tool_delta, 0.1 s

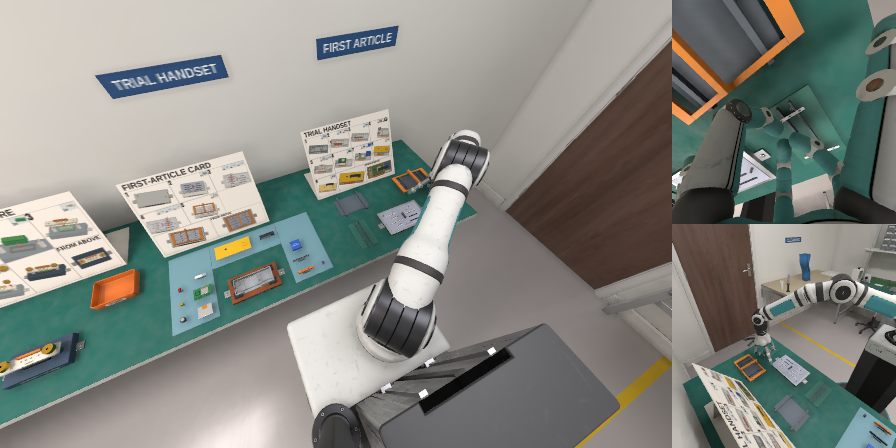R 447 781 724, -2 100 -2, 44 -1 -90, 12, tips 0 -14 133, 113 -37 129, 8 11 132, -8 11 133, -113 -36 129. Base. Camera 817, 0 82 57, 100 0 0

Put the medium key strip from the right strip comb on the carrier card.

R503499500500501500501t500500500i500500500m500500501r499500500 B500500500
